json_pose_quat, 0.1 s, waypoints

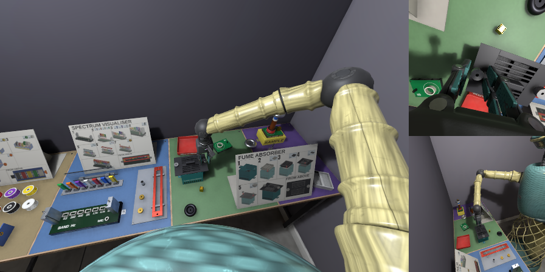R 645 59 135, 0 0 -100, -30 95 0, 36. Base. Head 6 46. Camera 131 7 849, 69 7 -72, 10 -99 0
{"arm": {"position": [0.645, 0.059, 0.135], "rotation": [0.001, -0.153, 0.988, 0.001], "gripper": 0.036}, "base": [0.000, 0.000, 0.000], "head": [0.101, 0.800]}

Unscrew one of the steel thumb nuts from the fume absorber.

{"arm": {"position": [0.645, 0.059, 0.134], "rotation": [-0.002, 0.259, 0.966, 0.002]}, "base": [0.000, 0.000, -0.001], "head": [0.103, 0.801]}
